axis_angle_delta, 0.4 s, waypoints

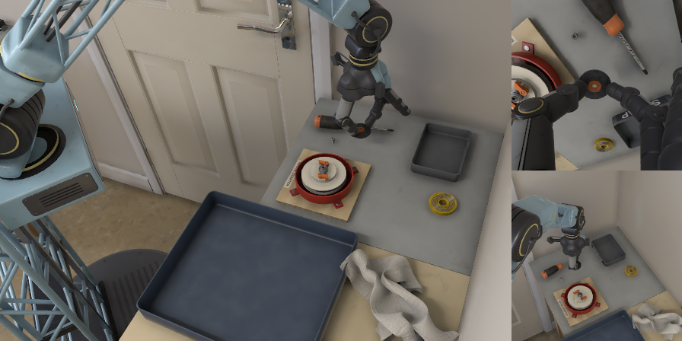R 768 -170 91, -1 -1 -100, 100 9 -1, 25, tips 0 -25 176, 30 106 171, 0 23 178, -30 108 171. Base. Camera 276 -908 936, 19 65 -74, 90 -42 -14

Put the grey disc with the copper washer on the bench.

position: 0.9 0.5 -5.0; rotation: -0.05 -0.21 0.98 2.6; gripper: 1.0; thumb: 0.0 0.8 -0.3; index: 0.0 0.0 0.0; middle: 0.0 -1.2 -0.4; ring: 0.0 0.1 -0.1
base: 0.0 0.0 0.0
